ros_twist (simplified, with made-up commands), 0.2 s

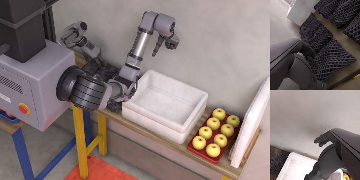R 617 -196 320, -11 22 -97, 98 -12 -14, 96, tips 15 -12 123, 26 105 124, 5 106 125, -11 40 66, -27 37 60. L 649 223 27, 26 1 -97, -5 100 0, 69, tips 15 -4 125, 24 -89 126, 5 -88 125, -11 -40 66, -27 -38 60. Base. Camera -650 -794 1376, 63 36 -69, 53 -85 3

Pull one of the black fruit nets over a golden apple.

right_twist: {linear: {x: 0.000, y: 0.000, z: 0.000}, angular: {x: 0.00, y: 0.00, z: 0.00}}
right_gripper: {position: 0.096}
right_thumb: {thumb_x: 0.000, thumb_y: 0.000, thumb_z: 0.000}
right_index: {index_x: 0.000, index_y: 0.000, index_z: 0.000}
right_middle: {middle_x: 0.000, middle_y: 0.000, middle_z: 0.000}
right_ring: {ring_x: 0.000, ring_y: 0.000, ring_z: 0.000}
right_little: {little_x: 0.000, little_y: 0.000, little_z: 0.000}
left_twist: {linear: {x: 0.000, y: 0.000, z: 0.000}, angular: {x: 0.00, y: 0.00, z: 0.00}}
left_gripper: {position: 0.051}
left_thumb: {thumb_x: 0.000, thumb_y: -0.025, thumb_z: 0.000}
left_index: {index_x: -0.003, index_y: 0.037, index_z: 0.000}
left_middle: {middle_x: 0.000, middle_y: 0.037, middle_z: 0.000}
left_ring: {ring_x: 0.000, ring_y: 0.000, ring_z: 0.000}
left_little: {little_x: 0.000, little_y: 0.000, little_z: 0.000}
cmd_vel: {linear: {x: 0.000, y: 0.000}, angular: {z: 0.00}}
